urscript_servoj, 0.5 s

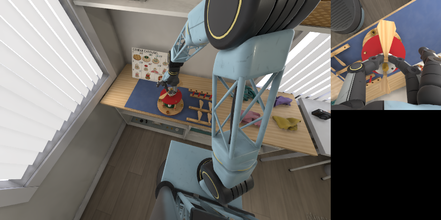R joints -37 26 -6 114 13 39 -38, 555 342 240, -1 11 -99, 50 86 9, 10, tips 0 -17 176, 30 95 176, 0 16 178, -30 95 176. Torso joints 523. Base. Camera 5 221 898, 49 13 -86, 26 -96 0
servoj([-0.6504, 0.4461, -0.1092, 1.9829, 0.2278, 0.6801, -0.6703])
rq_move(239)
set_thumb([0.000, -0.017, 0.176])
set_index([0.030, 0.095, 0.176])
set_middle([0.000, 0.016, 0.178])
set_ring([-0.030, 0.095, 0.176])
set_torso([0.523])
set_base([0.000, 0.000, 0.0000])

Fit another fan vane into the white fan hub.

servoj([-0.6497, 0.4252, -0.1118, 1.9811, 0.2206, 0.7025, -0.6654])
rq_move(218)
set_thumb([0.000, -0.024, 0.176])
set_index([0.030, 0.111, 0.167])
set_middle([0.000, 0.021, 0.178])
set_ring([-0.030, 0.110, 0.168])
set_base([0.000, 0.000, -0.0002])
